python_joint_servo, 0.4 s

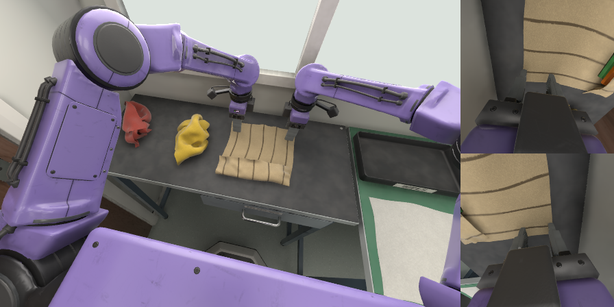R joints 108 21 59 78 -43 -83 -17, 570 -103 834, 0 1 -100, 100 -1 0, 44. L joints 124 0 28 76 -11 -65 -39, 570 80 833, -1 0 -100, -100 2 1, 43. Torso joints 657. Base. Head 12 58. Camera 117 14 1358, 52 11 -85, 21 -98 0
right.servo_j([1.886, 0.366, 1.021, 1.369, -0.746, -1.453, -0.294])
right.gripper.move(0.044)
left.servo_j([2.163, -0.005, 0.495, 1.325, -0.189, -1.135, -0.681])
left.gripper.move(0.043)
torso.move(0.657)
base.move(0.000, 0.000, 0.000)
head.move(0.211, 1.013)

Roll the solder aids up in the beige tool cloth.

right.servo_j([1.868, 0.361, 1.013, 1.350, -0.761, -1.442, -0.308])
left.servo_j([2.150, -0.007, 0.484, 1.327, -0.206, -1.105, -0.689])
